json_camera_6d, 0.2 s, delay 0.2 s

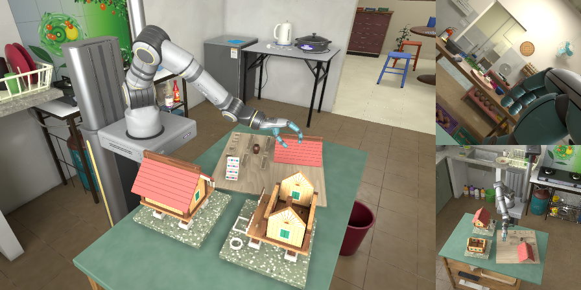R 238 -10 881, 57 79 22, 71 -34 -62, 39, tips 12 13 105, 18 65 105, 3 65 105. Base. Camera 641, -1 -85 -52
{"arm": {"position": [0.238, -0.010, 0.881], "rotation": [0.413, -0.509, 0.756, 0.708, -0.343, -0.618], "gripper": 0.039, "thumb": [0.012, 0.013, 0.105], "index": [0.018, 0.065, 0.105], "middle": [0.003, 0.065, 0.105]}, "base": [0.000, 0.000, 0.000]}

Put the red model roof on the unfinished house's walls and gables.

{"arm": {"position": [0.249, -0.020, 0.918], "rotation": [0.133, -0.354, 0.926, 0.801, -0.512, -0.311], "gripper": 0.039, "thumb": [0.012, 0.013, 0.104], "index": [0.018, 0.065, 0.105], "middle": [0.003, 0.065, 0.106]}, "base": [0.000, 0.000, 0.000]}
